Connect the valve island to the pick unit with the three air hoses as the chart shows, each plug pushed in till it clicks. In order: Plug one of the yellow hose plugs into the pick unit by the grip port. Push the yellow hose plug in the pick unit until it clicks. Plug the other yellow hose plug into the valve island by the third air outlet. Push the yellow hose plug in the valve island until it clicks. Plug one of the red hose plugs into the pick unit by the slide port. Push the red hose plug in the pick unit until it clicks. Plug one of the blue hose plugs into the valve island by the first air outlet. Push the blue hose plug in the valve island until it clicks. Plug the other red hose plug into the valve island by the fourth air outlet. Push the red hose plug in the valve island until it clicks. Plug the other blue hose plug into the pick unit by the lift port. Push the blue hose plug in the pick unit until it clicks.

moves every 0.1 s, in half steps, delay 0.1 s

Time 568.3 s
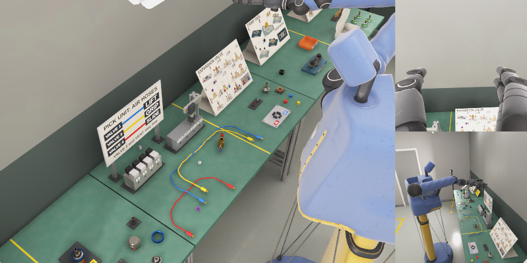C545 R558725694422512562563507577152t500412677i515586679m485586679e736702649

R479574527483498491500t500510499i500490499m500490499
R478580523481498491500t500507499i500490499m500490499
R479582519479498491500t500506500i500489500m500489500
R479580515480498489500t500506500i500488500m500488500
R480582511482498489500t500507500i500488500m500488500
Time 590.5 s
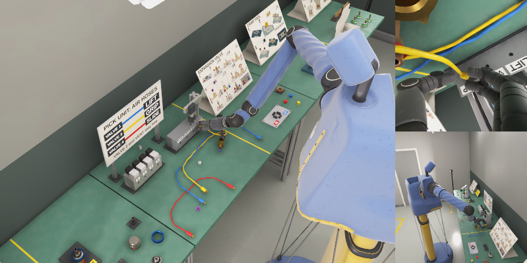C545 R509912668438563547422458453021t500477659i515521660m485520660e626782695

R523452481
R538432467
R544422452500498500500
R533436432500484498500
R515460419499464496500
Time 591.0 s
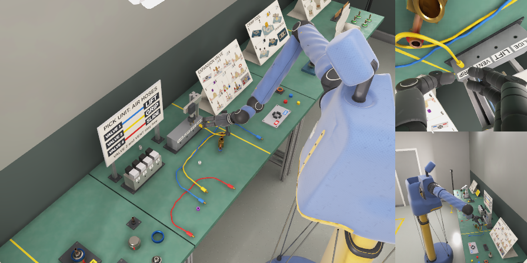C545 R516898662438563546422458453023t500476659i515522660m485522660e634776697

R498480423499448496500
R493490430499440494500
R492494438499434492500e536466504
R493496442499432492500e530462505
R492498446499432492500
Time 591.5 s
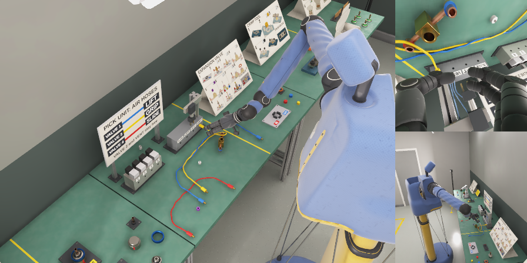C545 R516893642427567515449462423023t500476659i515522660m485522660e642770698

R492498446499432492500
R492500450502432490500
R491500452504430490500
R489500454503430492500
R489500454505432493500e443494501
